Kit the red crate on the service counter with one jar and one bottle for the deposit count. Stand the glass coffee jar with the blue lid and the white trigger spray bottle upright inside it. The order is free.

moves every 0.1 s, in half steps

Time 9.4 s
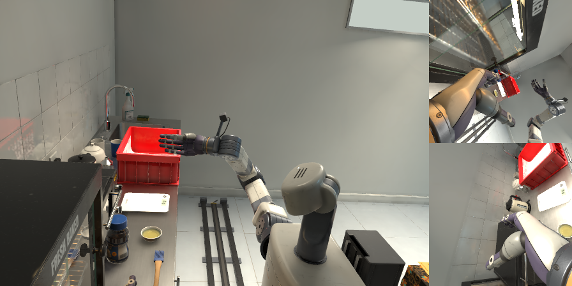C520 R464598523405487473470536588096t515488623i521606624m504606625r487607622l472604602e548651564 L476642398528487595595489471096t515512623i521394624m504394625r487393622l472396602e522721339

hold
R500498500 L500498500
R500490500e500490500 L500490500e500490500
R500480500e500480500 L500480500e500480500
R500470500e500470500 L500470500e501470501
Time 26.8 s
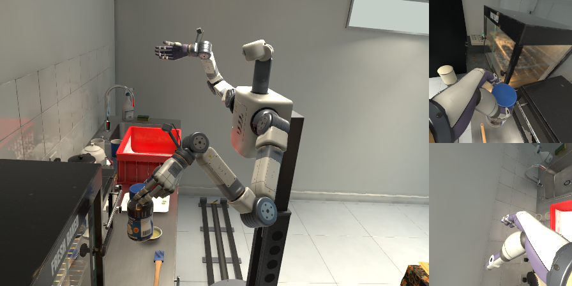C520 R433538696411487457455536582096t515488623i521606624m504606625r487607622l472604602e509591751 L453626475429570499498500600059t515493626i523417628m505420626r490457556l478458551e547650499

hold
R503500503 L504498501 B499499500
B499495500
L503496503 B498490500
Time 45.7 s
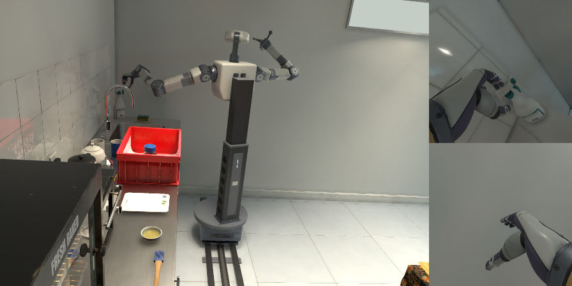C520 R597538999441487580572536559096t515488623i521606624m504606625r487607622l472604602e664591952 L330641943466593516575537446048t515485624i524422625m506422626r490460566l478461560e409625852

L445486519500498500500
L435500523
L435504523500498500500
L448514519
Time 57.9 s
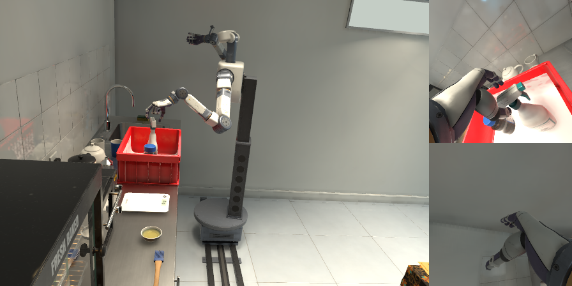C520 R448538990401487490486536592096t515488623i521606624m504606625r487607622l472604602e539591999 L420645737472595484590531531058t515491624i524417626m507417625r490460563l479461557e523654759

L504424504r500500502l500500502
L511418508r500500502l500500502
L520416517
L531420525
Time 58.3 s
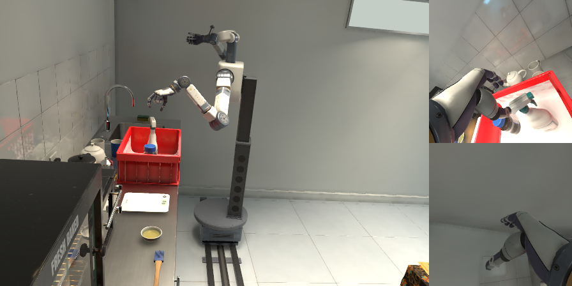C520 R448538990401487490486536592096t515488623i521606624m504606625r487607622l472604602e539591999 L423628739472595484590532531057t515489624i524417626m506417625r490460566l479461559e518648753

L537428531
L534444528
L526460520
L513480510
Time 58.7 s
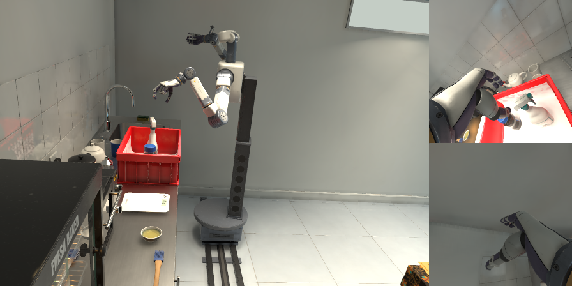C520 R448538990401487490486536592096t515488623i521606624m504606625r487607622l472604602e539591999 L429617744472595484590532531057t515489624i524417626m506417625r490460566l479461559e515643750

hold
hold
hold
hold
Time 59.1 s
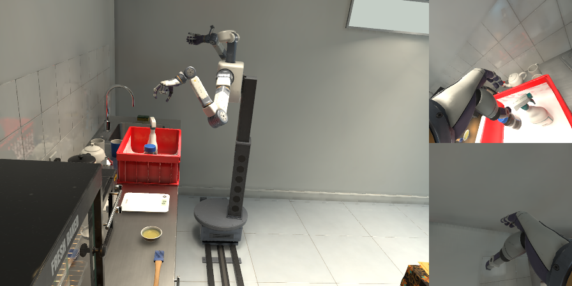C520 R448538990401487490486536592096t515488623i521606624m504606625r487607622l472604602e539591999 L429617744472595484590531531057t515489624i524417626m506417625r490460566l479461559e515643749

hold
hold
hold
hold
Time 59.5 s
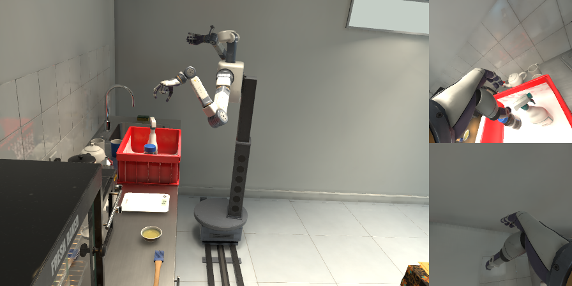C520 R448538990401487490486536592096t515488623i521606624m504606625r487607622l472604602e539591999 L429617744472595484590531531057t515489624i524417626m506417625r490460566l479461559e515643749

done
